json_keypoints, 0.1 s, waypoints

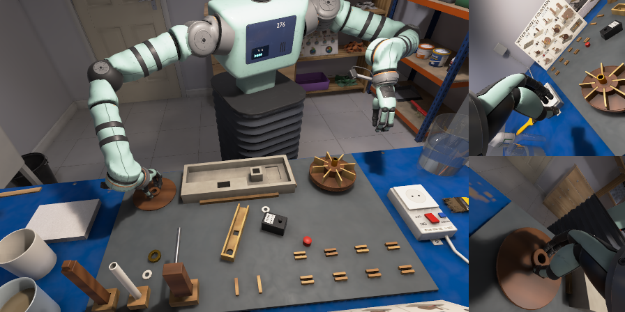R 250 -524 29, 0 0 -100, -82 58 0, 29, tips 13 19 104, 18 62 105, 4 59 106. L 481 140 197, 5 -2 -100, -92 39 -5, 16, tips 13 -25 105, 18 -54 106, 3 -54 105. Base. Camera 887 -469 650, -71 27 -66, 41 91 -7
{"right": {"points": [249.0, -524.7, 149.1, 269.7, -538.3, 29.1, 229.5, -510.0, 29.1], "thumb": [13.3, 18.9, 104.4], "index": [17.6, 62.4, 104.8], "middle": [3.8, 59.2, 105.5]}, "left": {"points": [475.5, 143.0, 316.8, 464.8, 147.2, 196.0, 498.0, 133.1, 198.0], "thumb": [12.7, -25.0, 104.8], "index": [17.9, -53.7, 105.7], "middle": [3.4, -54.0, 104.8]}, "base": [0.0, 0.0, 0.000]}

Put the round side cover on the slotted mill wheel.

{"right": {"points": [253.8, -512.1, 196.9, 267.9, -522.3, 76.9, 239.6, -502.2, 76.9], "thumb": [13.3, 33.9, 101.4], "index": [17.6, 58.4, 104.8], "middle": [3.8, 51.2, 103.5]}, "left": {"points": [474.7, 143.8, 317.1, 464.5, 148.0, 196.2, 497.7, 133.5, 198.3], "thumb": [12.8, -25.0, 104.0], "index": [17.8, -53.6, 105.0], "middle": [3.4, -53.6, 104.8]}, "base": [0.0, 0.0, 0.001]}
